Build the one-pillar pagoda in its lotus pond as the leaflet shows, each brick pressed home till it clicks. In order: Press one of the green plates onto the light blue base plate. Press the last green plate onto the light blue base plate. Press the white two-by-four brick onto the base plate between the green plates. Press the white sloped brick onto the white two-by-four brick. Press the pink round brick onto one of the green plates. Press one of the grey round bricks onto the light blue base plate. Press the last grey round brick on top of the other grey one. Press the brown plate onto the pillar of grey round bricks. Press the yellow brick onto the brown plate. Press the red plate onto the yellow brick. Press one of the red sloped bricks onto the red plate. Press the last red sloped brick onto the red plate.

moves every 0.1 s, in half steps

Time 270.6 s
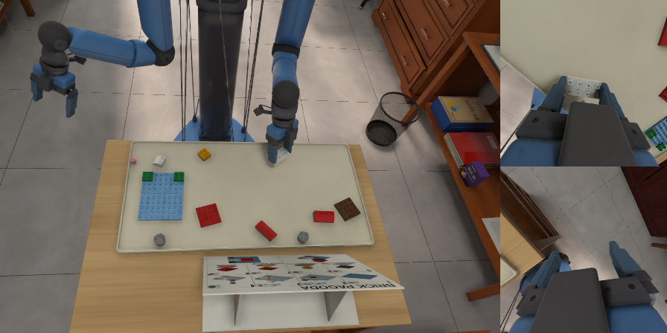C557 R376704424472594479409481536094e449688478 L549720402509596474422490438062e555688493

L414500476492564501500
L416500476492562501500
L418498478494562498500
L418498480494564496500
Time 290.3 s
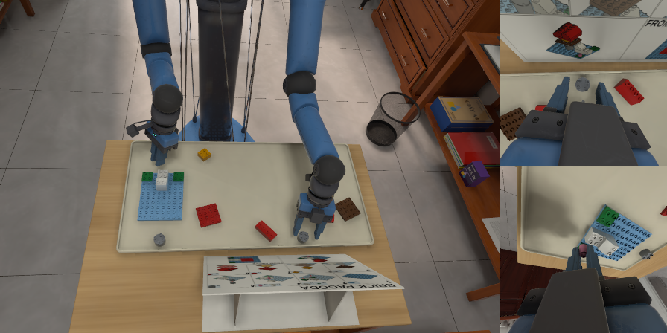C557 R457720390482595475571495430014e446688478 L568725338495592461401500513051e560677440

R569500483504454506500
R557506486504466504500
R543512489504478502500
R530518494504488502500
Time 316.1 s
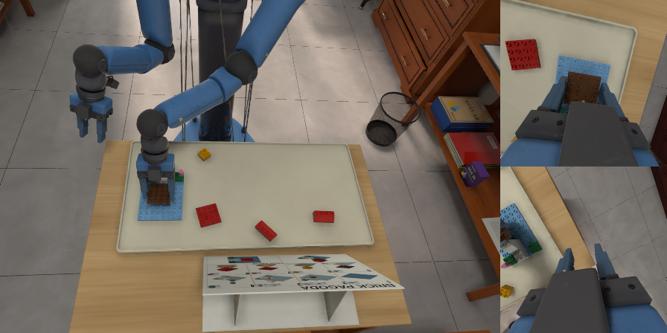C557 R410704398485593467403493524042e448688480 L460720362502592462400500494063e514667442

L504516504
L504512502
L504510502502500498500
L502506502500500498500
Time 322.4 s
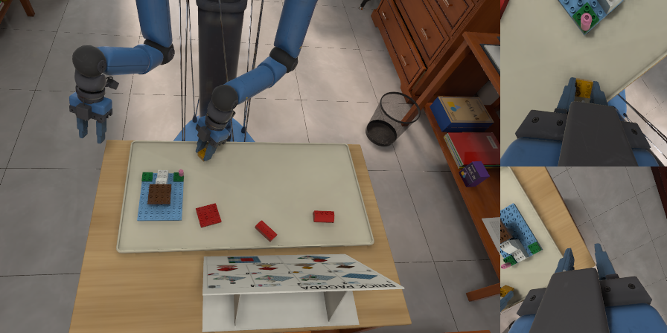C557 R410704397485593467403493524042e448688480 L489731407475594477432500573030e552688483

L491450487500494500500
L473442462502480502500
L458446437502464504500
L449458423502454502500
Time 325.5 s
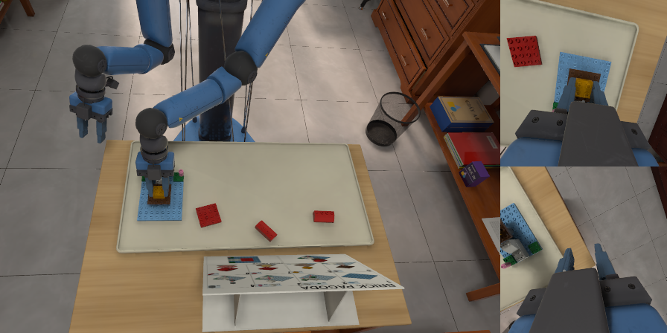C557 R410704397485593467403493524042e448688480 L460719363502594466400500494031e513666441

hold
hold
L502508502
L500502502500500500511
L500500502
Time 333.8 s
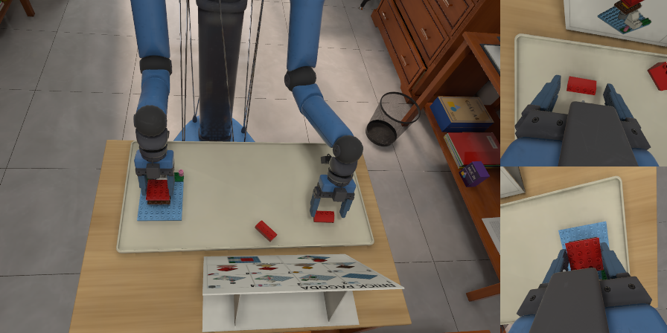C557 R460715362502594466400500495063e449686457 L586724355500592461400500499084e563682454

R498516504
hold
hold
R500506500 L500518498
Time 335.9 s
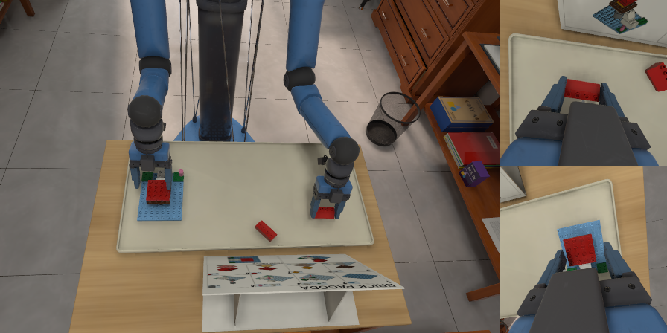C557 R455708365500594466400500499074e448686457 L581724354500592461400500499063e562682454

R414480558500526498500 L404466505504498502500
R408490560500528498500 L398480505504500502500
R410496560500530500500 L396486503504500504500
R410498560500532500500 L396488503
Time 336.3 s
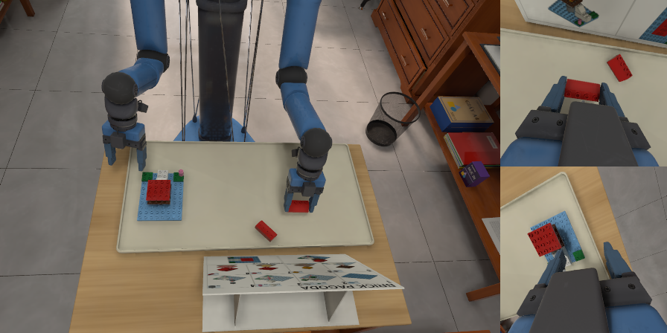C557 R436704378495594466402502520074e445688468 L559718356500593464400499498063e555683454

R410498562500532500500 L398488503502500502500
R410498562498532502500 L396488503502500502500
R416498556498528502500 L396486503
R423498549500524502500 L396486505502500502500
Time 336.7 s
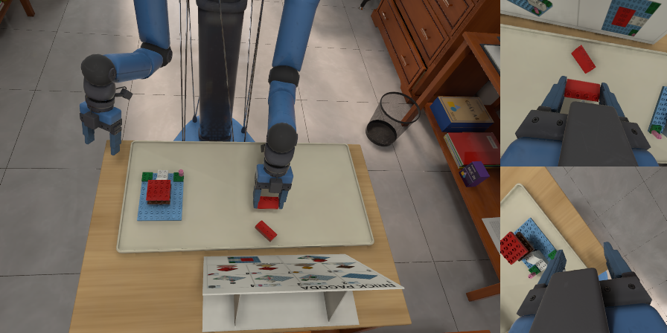C557 R416704392487594467409502542074e446688477 L536715356499594465400498497063e549682452

R435498543500520502500 L396488503
R448500536500514502500 L396488501500498502500
R462500527500510502500 L398488503498498500500
R473498518500506502500 L398486503
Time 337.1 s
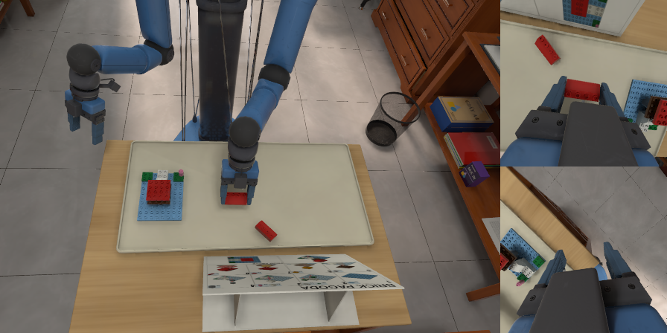C557 R405704400483593469415502552074e448688479 L512712357499594465400498496063e540680449

R485498511 L398488503498500500500
R494500504 L398488503498500500500
L398486503498498498500
L398486503496498498500
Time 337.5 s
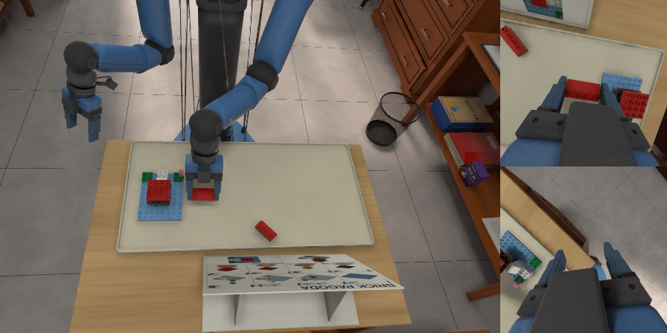C557 R402704401482593469415501553074e448688480 L489710358501593464400499495063e529675445

R500500500 L404488503
L410490502498500500500
L422492501496500500500
L436496502
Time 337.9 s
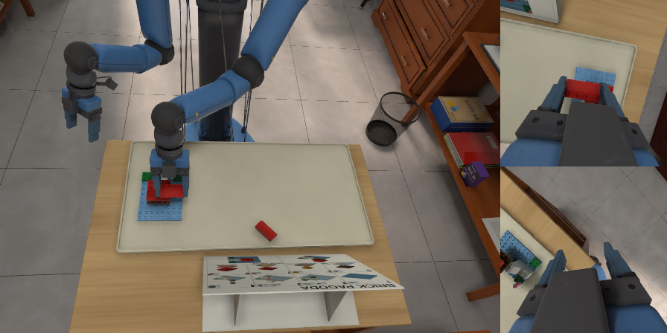C557 R402704401482593469415501553074e448688480 L469708358502592462400500495063e518669441

L452500501498500500500
L464504500
L478512502
L488516501500500500500
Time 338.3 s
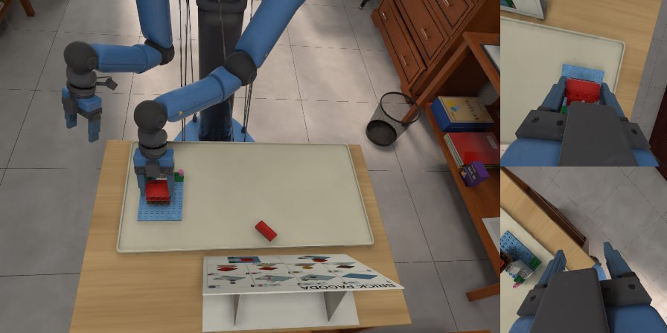C557 R402704401482593469415501553074e448688480 L461709358502592461400500494063e513665440

L496512502
hold
L502500500
hold
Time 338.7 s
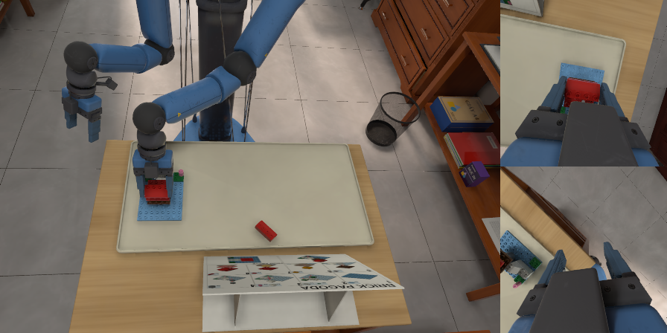C557 R402704401482593469415501553074e448688480 L460711358502592461400500495063e513665440

hold
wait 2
L500502500
L500504500
L502506500
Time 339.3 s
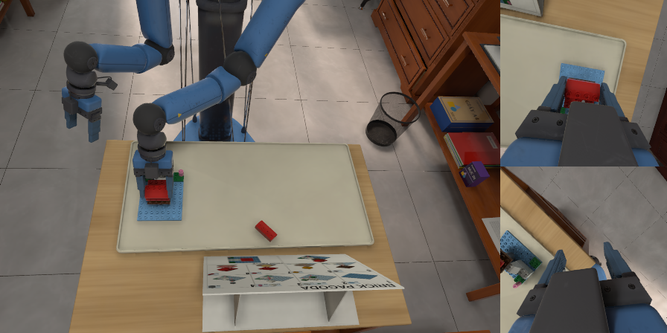C557 R402704401482593469415501553074e448688480 L460711358502592461400500495063e513665440

L502508502
L502510502502500500500
L500514502
L502524504504500498500
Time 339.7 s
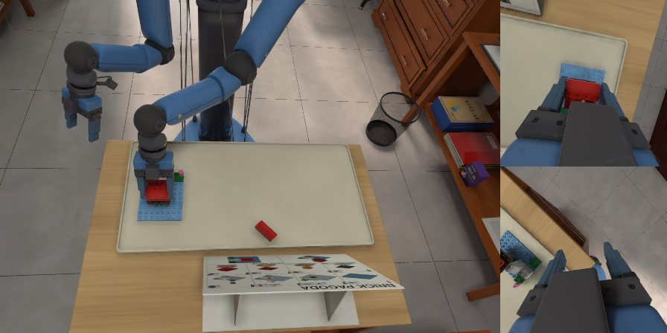C557 R403703401482593469415501553074e448688480 L461712358502592461400500495063e513665440

L506532506506500498500
L507534508
R498502496
hold
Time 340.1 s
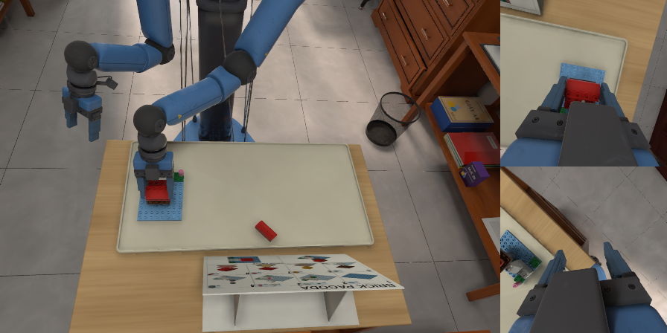C557 R402704402482593469415501553074e448688480 L460712358502592462400500494063e513665439

hold
L506528506
L504520504504500498500
L504516502502500498500
L502510500
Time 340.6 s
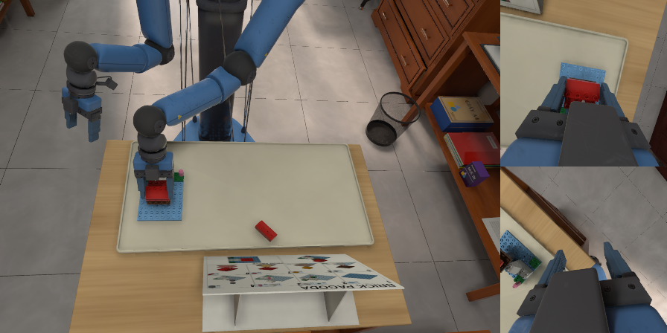C557 R402704401482593469415501553074e448688480 L460713358502593462400500494063e513665439

L502504502500500500500
L500500502
L500496500
L500492500498500500500
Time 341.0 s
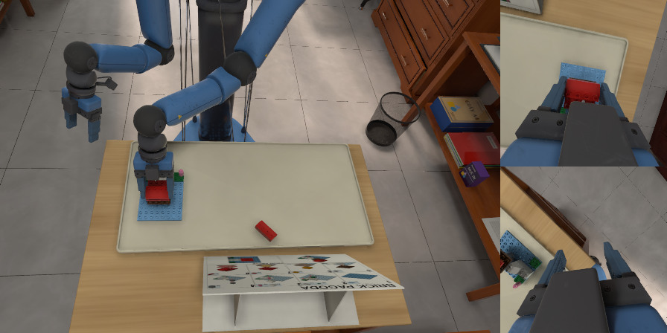C557 R402704401482593469415501553074e448688480 L461713358502593462400500494063e513665440

L500490500
L500494502
hold
hold
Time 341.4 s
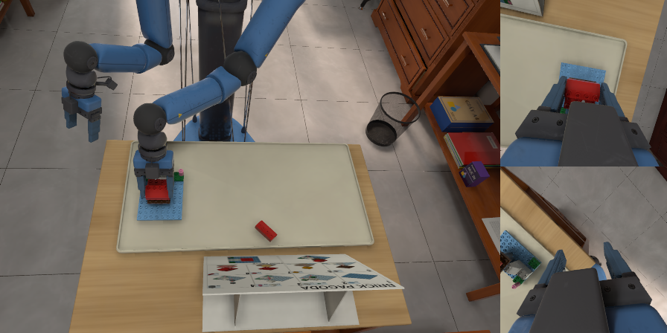C557 R402704401482593469415501553074e448688480 L461711358502592461400500494063e513665440

L500498500
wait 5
L500498500
hold
L500498502
hold
L500498502500500498500
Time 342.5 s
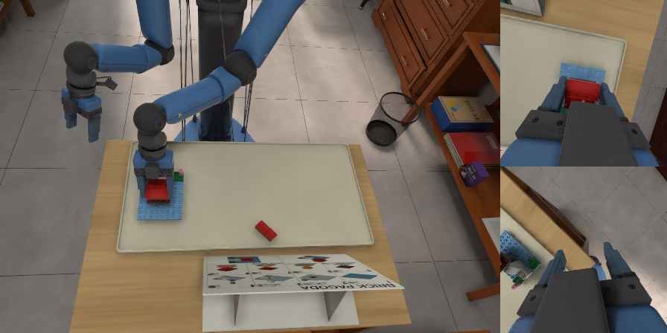C557 R402704401482593469415501553074e448688480 L461711358502592461400500494063e513665440

hold
L500494500498500500500
L500492500
L500496500
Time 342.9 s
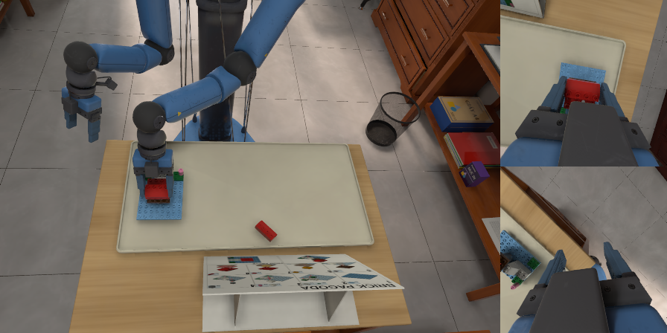C557 R402704401482593469415501553074e448688480 L460710358503592460400500494063e513665440

L500504500
L502510500
L502512502
L504516504504500500500
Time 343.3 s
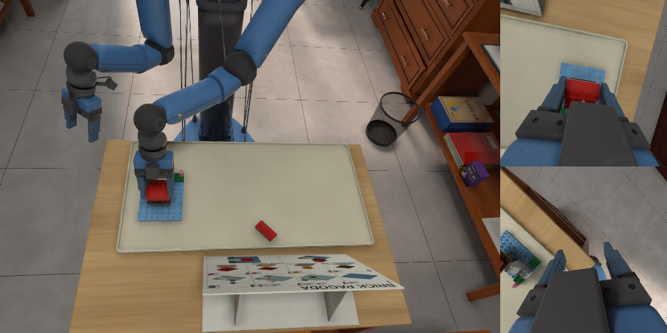C557 R402704401482593469415501553074e448688480 L461712358503592460400500494063e513666440

L504520506506500500500
L504518506
hold
hold
L504520506
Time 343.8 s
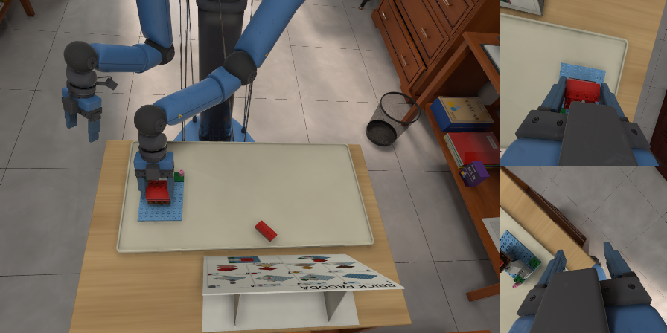C557 R402704401482593469415501553074e448688480 L461713358502592461400500494063e513665440

L504522506502500498500
hold
hold
hold
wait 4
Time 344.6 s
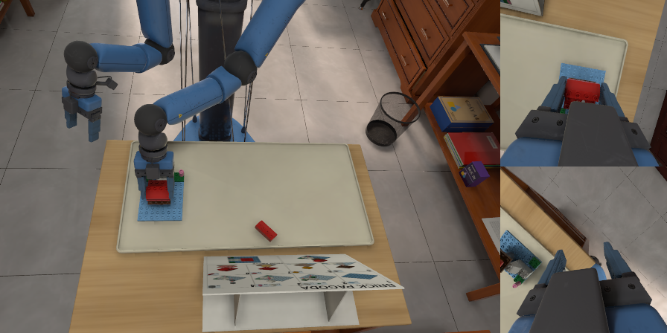C557 R402704401482593469415501553074e448688480 L461713358502592460400500494063e513666440

L502512504502500500500
L498500500500500500511
L498498500
hold
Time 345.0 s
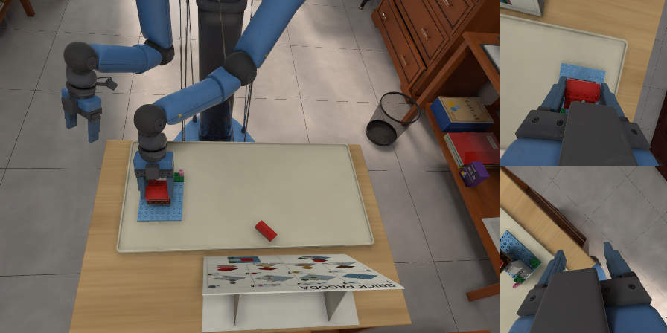C557 R402704401482593469415501553074e448688480 L461713358503592460400500494066e513666440

hold
hold
hold
L500496500
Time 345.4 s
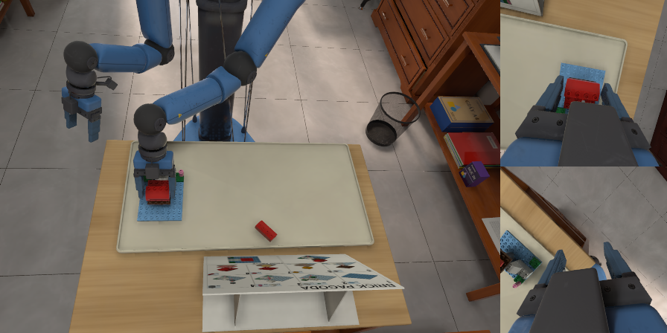C557 R402704401482593469415501553074e448688480 L461712358502592460400500494074e513666440

L500478500
L500462502504500500500
L500468504514500501500
L500482506524500502500
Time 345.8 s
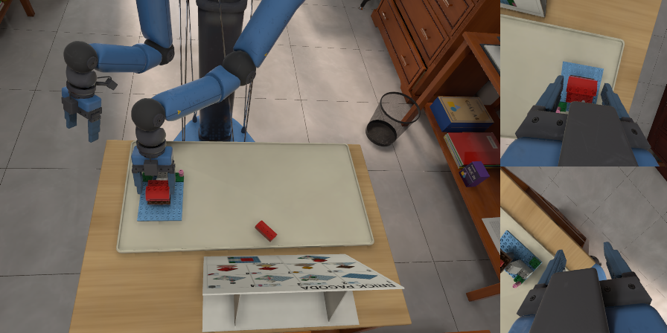C557 R402704401482593469415501553074e448688480 L461706359502594467400500494074e512664438

L499490508528500502500
L499494508528500500500
L501494508528500500500
L501492508528500502500
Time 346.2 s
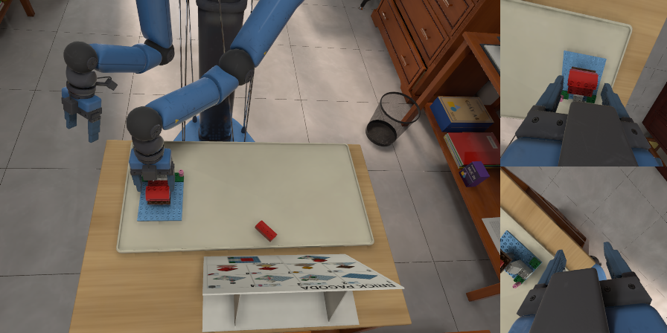C557 R402704401482593469415501553074e448688480 L460704361501599488400500494074e510656431

L499494510524500502500
L499500512520500501500
hold
hold
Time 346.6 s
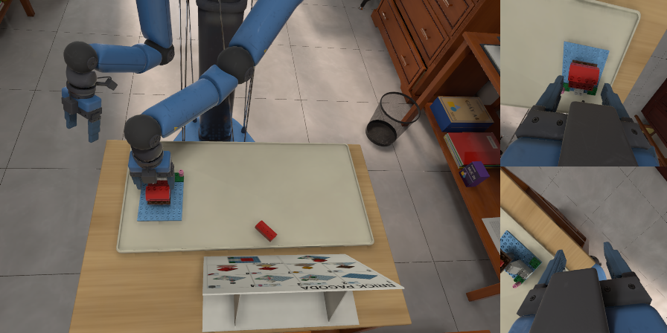C557 R402704401482593469415501553074e448688480 L460704362500600500400500494074e509650426

hold
L500500500500500500460
L500500500500500500460
L500498500500500500460
L500500500500500500460
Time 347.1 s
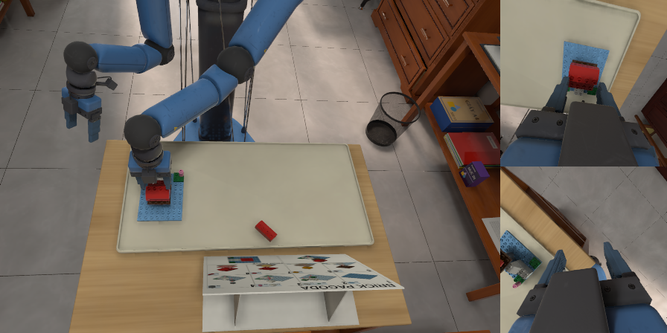C557 R402704401482593469415501553074e448688480 L460704362501600500400500494047e508650426

L500500500500500500460
L500500502500500500460
hold
hold
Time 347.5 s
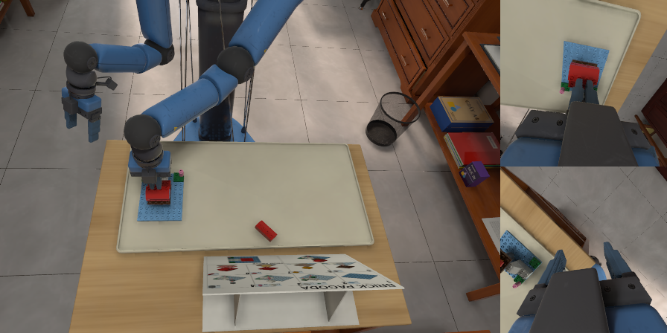C557 R402704401482593469415501553074e448688480 L460704362500600500400500494000e508650426

hold
hold
L500502500
L500510500
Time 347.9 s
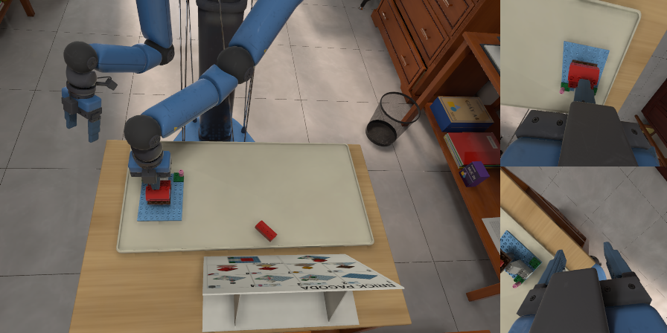C557 R402704401482593469415501553074e448688480 L460705362501600500400501494000e508650426

L500514500
L500514500
L502516500
L504520502502500500500
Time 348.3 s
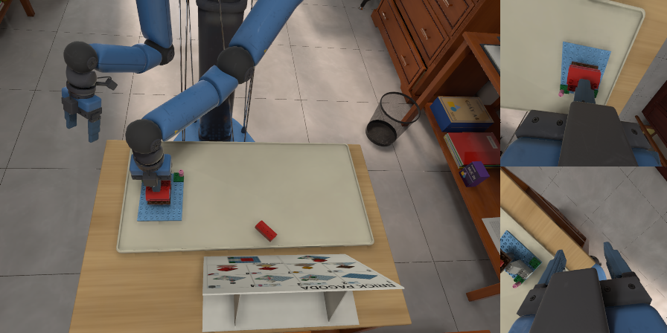C557 R402704401482593469415501553074e448688480 L460709362501600500400501494000e509650426

L504522502
L504524504502500498500
L504530504
hold
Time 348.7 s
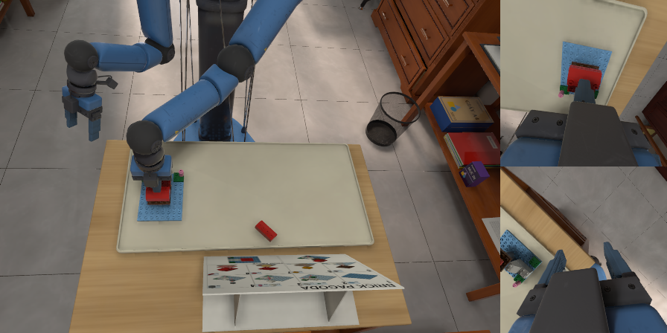C557 R403703402482593469415501553074e448688480 L460709363501600500400501494000e508649425

hold
hold
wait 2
L504520502
L502516502502500500500
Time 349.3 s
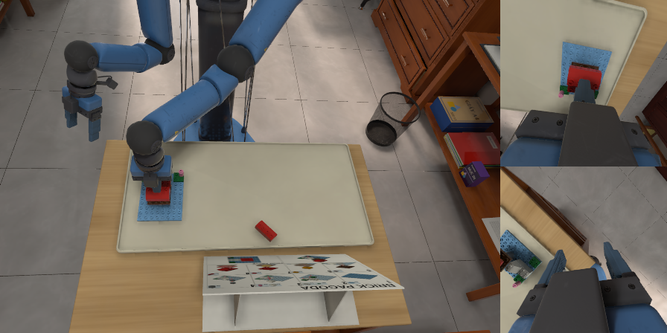C557 R402704402482593469415501553074e448688480 L460709362501600500400501494000e508649425

L504524504
L506534504504500498500
L506536504
hold
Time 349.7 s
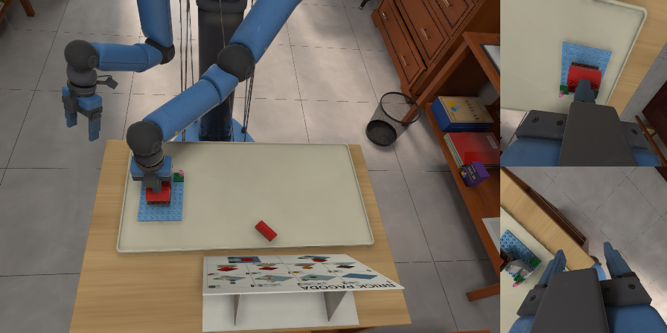C557 R403703402482593469415501553074e448688480 L460709362500600500400500494000e508649425

L506536504
hold
hold
hold
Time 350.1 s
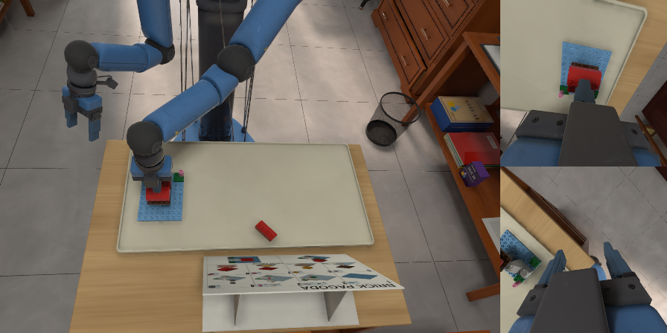C557 R403703402482593469415501553074e448688480 L460709362500600500400500494000e508649425

L506540504
L506542506
L506544506506500498500
L508548505508500497500
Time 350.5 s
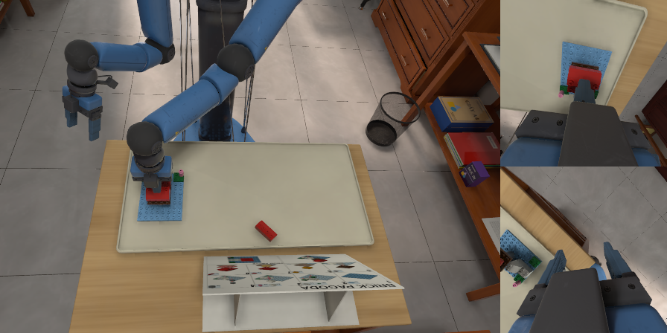C557 R403703402482593469415501553074e448688480 L460709362500600501400500494000e508648425

hold
hold
hold
L502522504500500498500
L502496500496500500500
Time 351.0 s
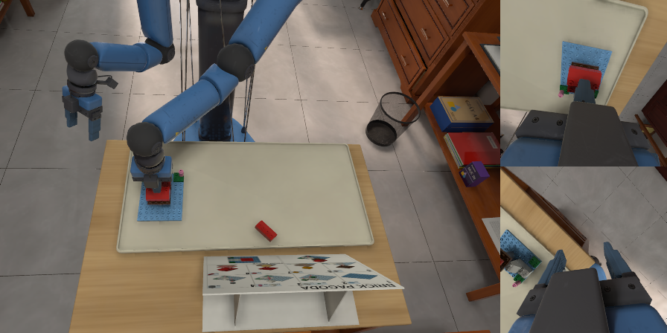C557 R402704402482593469415501553074e448688480 L460709362500600501400500494000e508649425

L510476497
L526462494496502502500
L557472488488510505500
L583492482483518509540
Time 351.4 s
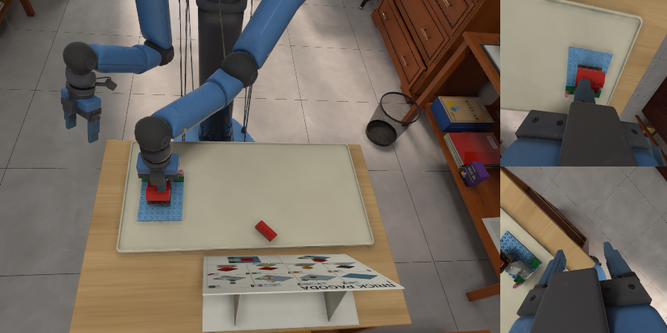C557 R402704401482593469415501553074e448688479 L467704360498600496400498498000e514656428

L595508475479524509540
L596516471475528510540
L594518473474528508540
L591516476476530506540
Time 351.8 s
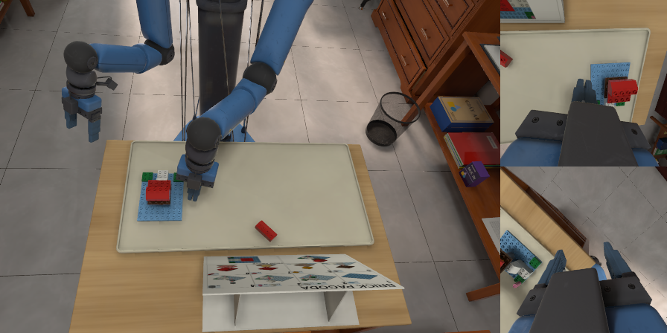C557 R402704401482593469415501553074e448688480 L488706355488597479402492519010e530670436

L591516478478532506540
L593516478482532503540
L595516477484530499534
L595516477486530499500
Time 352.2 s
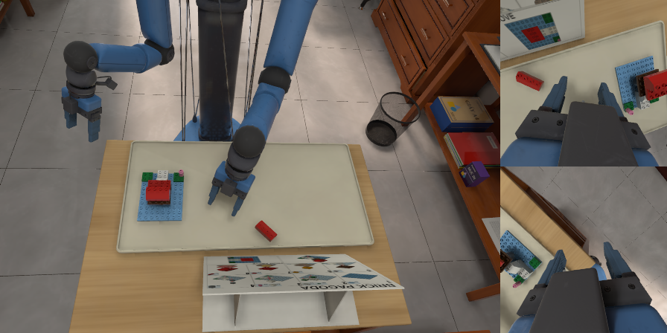C557 R402704401482593469415501553074e448688480 L509710350479593469410494543068e542677442

L595518479490530497500
L593518480494528494500
L593524482496524496500
L587530484498522496500
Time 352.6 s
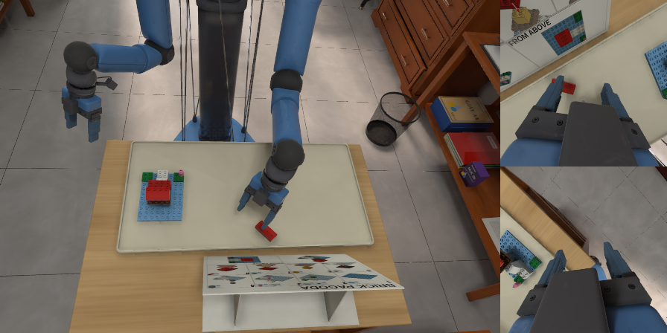C557 R402704401482593469415501553074e448688480 L530714345474591469421498562073e551677441

L563538488500516496500
L537542491500510496500
L518534497
L506522500
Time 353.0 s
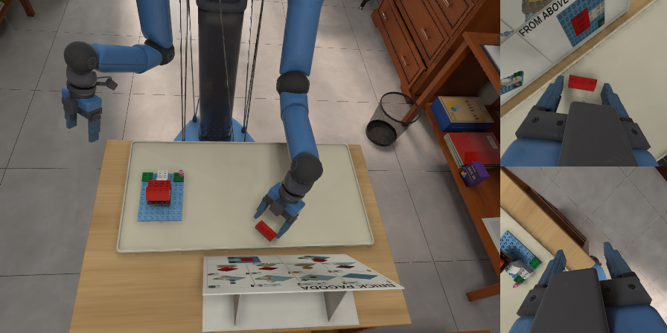C557 R402704401482593469415501553074e448688480 L540723343473592471427500568073e554676439

L500512502
L498504502500500500500
hold
L500500500
